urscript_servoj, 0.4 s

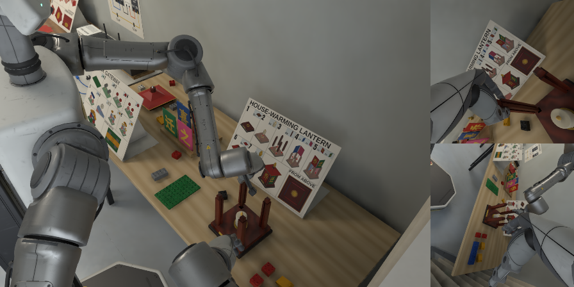R joints -46 54 43 136 -93 65 104, 289 -432 333, 42 -31 -85, 37 92 -15, 104, tips 9 -10 133, 25 112 135, 7 113 135, -11 113 131. L joints 91 2 -111 90 61 -89 118, 555 -109 192, -5 37 -93, -99 -15 -1, 7, tips 16 -34 134, 17 -65 135, 7 -49 67, -11 -46 60. Torso joints 862. Base. Camera 61 -699 1031, 40 63 -67, 85 -53 1
servoj([-0.8042, 0.9380, 0.7532, 2.3686, -1.6155, 1.1411, 1.8188]) # right
rq_move(0) # right
set_thumb([0.009, -0.010, 0.133]) # right
set_index([0.025, 0.112, 0.135]) # right
set_middle([0.007, 0.113, 0.135]) # right
set_ring([-0.011, 0.113, 0.131]) # right
servoj([1.5914, 0.0274, -1.9290, 1.5723, 1.0704, -1.5533, 2.0616]) # left
rq_move(238) # left
set_thumb([0.016, -0.034, 0.134]) # left
set_index([0.017, -0.065, 0.135]) # left
set_middle([0.007, -0.049, 0.067]) # left
set_ring([-0.011, -0.046, 0.060]) # left
set_torso([0.862])
set_base([0.000, 0.000, 0.0000])

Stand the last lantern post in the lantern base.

servoj([1.5690, 0.0094, -1.9446, 1.5478, 1.0599, -1.5592, 2.0812]) # left
rq_move(255) # left
set_thumb([0.016, -0.046, 0.131]) # left
set_index([0.019, -0.052, 0.131]) # left
set_middle([0.007, -0.049, 0.068]) # left
set_base([0.000, 0.000, 0.0001])
